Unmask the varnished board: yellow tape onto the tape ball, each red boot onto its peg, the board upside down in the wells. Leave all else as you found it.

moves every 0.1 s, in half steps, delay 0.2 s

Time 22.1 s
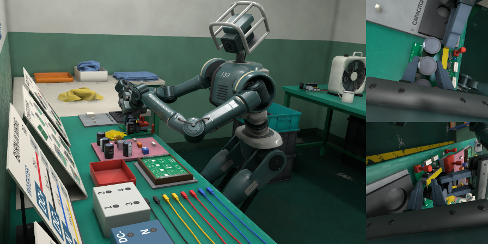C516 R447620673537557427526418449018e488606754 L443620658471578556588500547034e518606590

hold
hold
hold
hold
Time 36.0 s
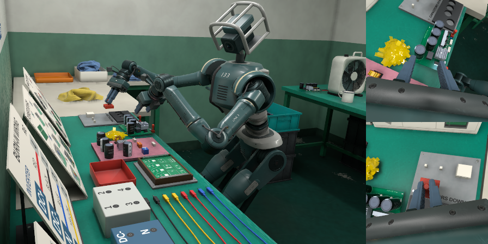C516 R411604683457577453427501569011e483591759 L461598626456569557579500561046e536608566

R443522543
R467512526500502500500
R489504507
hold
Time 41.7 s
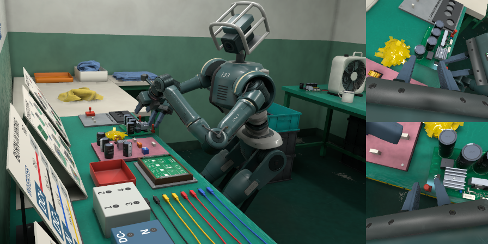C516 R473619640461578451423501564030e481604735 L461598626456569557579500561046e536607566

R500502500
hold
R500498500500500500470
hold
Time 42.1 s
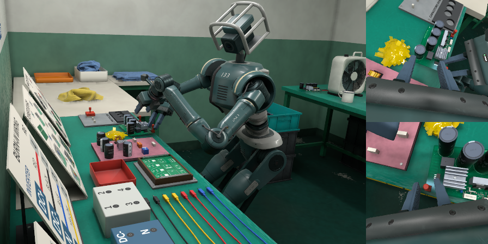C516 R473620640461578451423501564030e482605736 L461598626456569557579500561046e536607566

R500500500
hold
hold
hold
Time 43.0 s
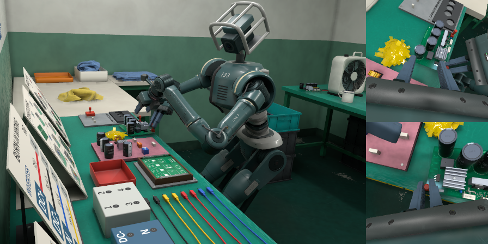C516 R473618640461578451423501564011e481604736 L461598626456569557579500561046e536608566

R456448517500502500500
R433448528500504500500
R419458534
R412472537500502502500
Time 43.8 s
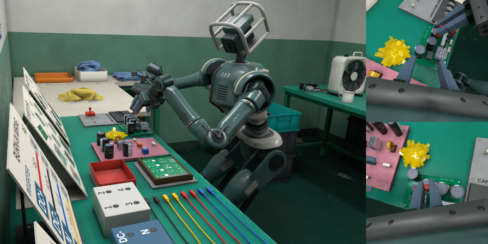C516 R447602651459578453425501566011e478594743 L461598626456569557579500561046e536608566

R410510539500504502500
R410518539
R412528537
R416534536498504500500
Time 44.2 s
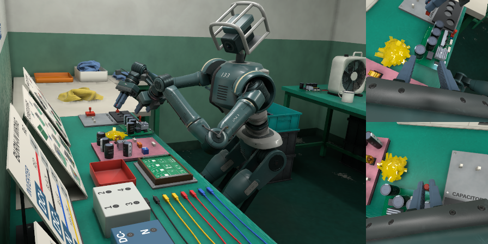C516 R427603659457578454427500568011e479592747 L461598626456569557579500561046e536608566

R427536531
R441530525500502502500
R465518514
hold
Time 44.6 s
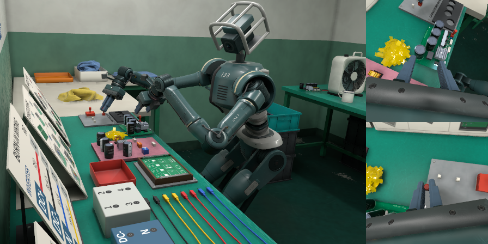C516 R409610666456578454428500569011e479592747 L461598626456569557579500561046e536607566

hold
hold
R483506496502500498500
R469514490
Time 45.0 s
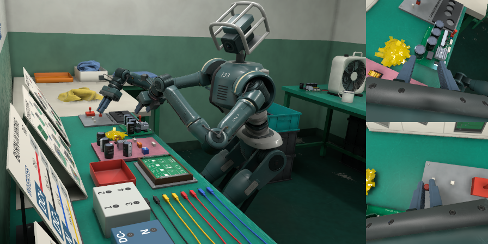C516 R406611667456577455428499570011e479593746 L461598626456569557579500561046e536607566

R468520488500498498500
R477524493500498498500
R488520497
R496518498
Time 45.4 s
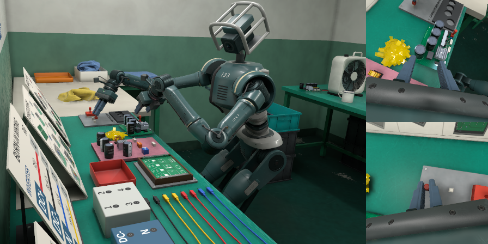C516 R401615666457578455428500569011e478592741 L461598626456569557579500561046e536607566

R500516500
R500510500
hold
hold
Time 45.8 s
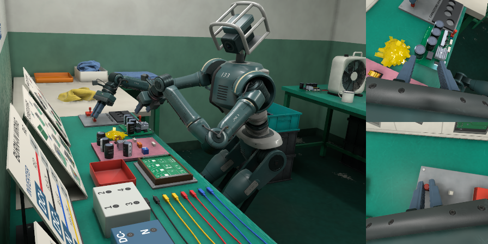C516 R400617665457578455427500569011e477593739 L461598626456569557579500561046e536607566

R500508500502500498516
hold
R500508500
hold
hold
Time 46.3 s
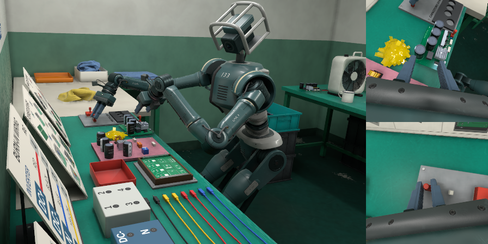C516 R400619665458579455427500569021e477593739 L461598626456569557579500561046e536608566

hold
R504486502
R509460505
R530450513498500500503
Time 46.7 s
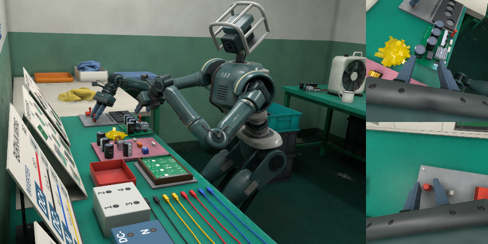C516 R400619665458579455427500569027e478593739 L461598626456569557579500561046e536607566

R566462516498498500500
R595480521500496500500
R605488519e530520565
R607490519500496500500
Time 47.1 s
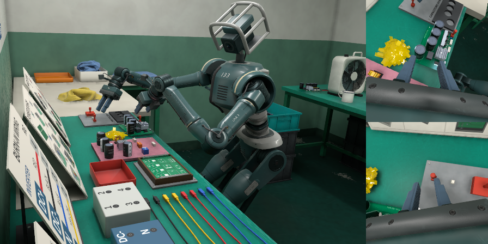C516 R410610668458578454427501568030e479592746 L461598626456569557579500561046e536608566

R609492519500496498500
R609494521500496498500
R609492521500496498500
R601492518500496498500
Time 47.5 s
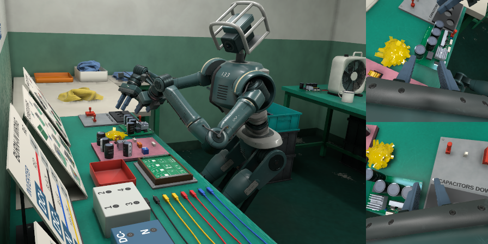C516 R433608673459578453425501566030e485595760 L461598626456569557579500561046e536607566

R589494515500496498500
R562496511
R529500505
hold
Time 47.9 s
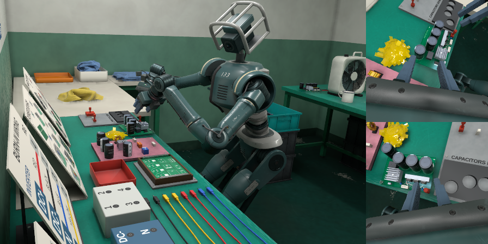C516 R453606677460578452424501565030e491594770 L461598626456569557579500561046e536607566

hold
R500500500
R500508498
R495526495
R493544491
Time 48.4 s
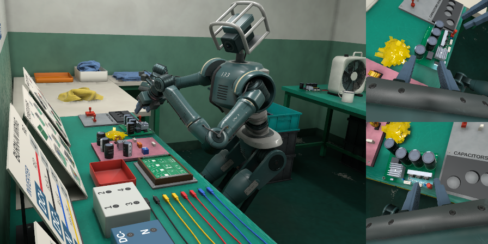C516 R455606677461578452424501564030e492594771 L461598626456569557579500561046e536607566

R493552489500498502500
R495546491
R498534496
R498522500
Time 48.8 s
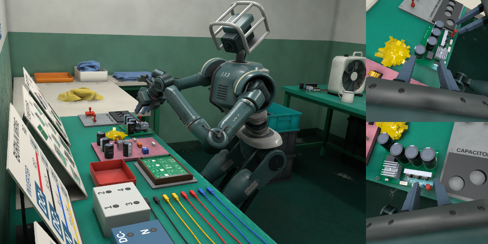C516 R454614675461578452423501564030e493598770 L461598626456569557579500561046e536607566

R500512500
R500508500
hold
hold
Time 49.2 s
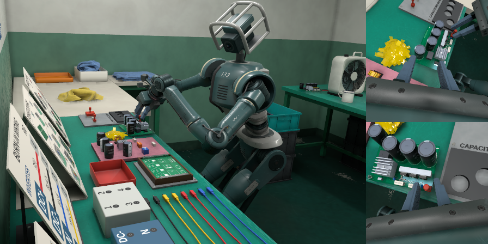C516 R454620675461578452423501564030e495600771 L461598626456569557579500561046e536607566

R500498500500500500470
hold
hold
R500500500
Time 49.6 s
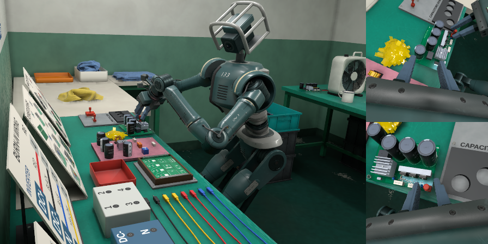C516 R454620675461578451423501564025e495600771 L461598626456569557579500561046e536607566

hold
hold
R500498500
R500488500
R498474500
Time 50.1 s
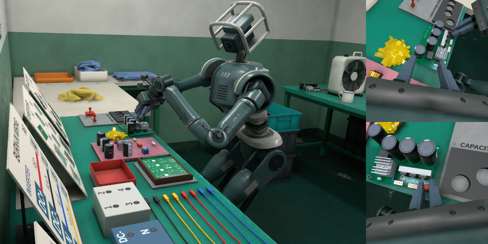C516 R454620675461578451423501564011e495600771 L461598626456569557579500561046e536607566

R488466501500502500500
R472466501
R444476505500502500500
R418490508500504500500 L498502504
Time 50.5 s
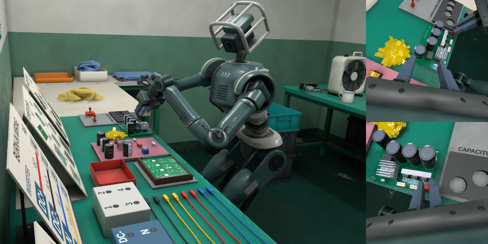C516 R453616675460578452423501564011e493598770 L461598626456569557579500561046e536607566

R406498507500504502500 L489506522498504498500
R402498508500504502500 L479510541494508497500
R402498510500506502500 L469514556491512495500
R404498510 L466518567491512495500
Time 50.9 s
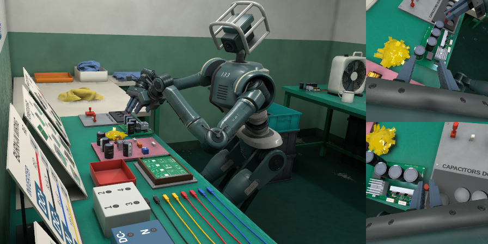C516 R437612676459578453425500566011e490597766 L460599628457570557580500561046e535607567

R404498508498504502500 L462518569493512495500
R406498509500506502500 L462518569493514495500
R416498508 L467516560494512497500
R430498506500504502500 L474512550494510497500
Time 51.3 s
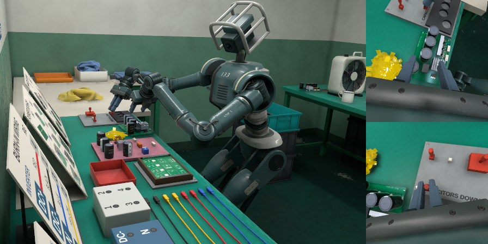C516 R416612678458578454427500568011e484595758 L453602641465575556585500553046e524603576

R460500503 L485506528
hold
hold
hold
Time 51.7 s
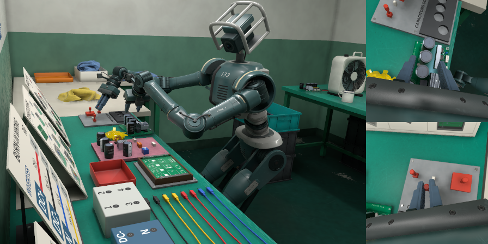C516 R402611679456578455429500570011e480592751 L447605652471578555588500547046e517600585

R483508496500498500500 L492516513
R467514490500498498500 L485534528e497518525
R464522488 L486548530500498500500
R475524493 L489550522
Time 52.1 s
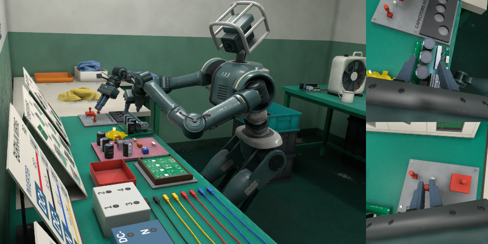C516 R400612679456578455428499570011e480592749 L447606653471578555588500547046e517600586

R488522497500498500500 L494542513
R496520500 L497534508
R498514500 L497522504
R500508500 L498514502
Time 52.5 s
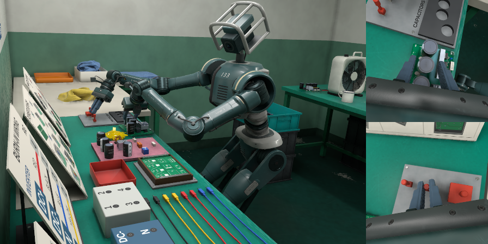C516 R395617677457578455427500569011e478592744 L444616658470578555588500548046e517605590

hold
L500504500
hold
L500500500500500500460
